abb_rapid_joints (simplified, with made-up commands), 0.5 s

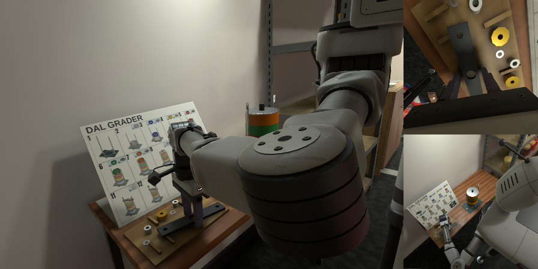R joints -97 84 104 130 -76 -84 73, 540 185 25, 0 1 -100, 95 -31 -1, 48. Torso joints 625. Base. Camera 175 540 407, 63 -72 -30, -77 -63 -9
MoveAbsJ [-97.3,84.0,104.2,130.5,-75.9,-83.6,73.1], v10, fine, tool0;
g_MoveTo 47.9;
Set_torso [624.7];
Set_base [0.0,0.0,0.0];

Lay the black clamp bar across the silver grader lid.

MoveAbsJ [-97.2,83.9,104.2,130.5,-75.8,-83.7,73.0], v10, fine, tool0;
g_MoveTo 23.6;
Set_base [0.0,-0.1,0.0];
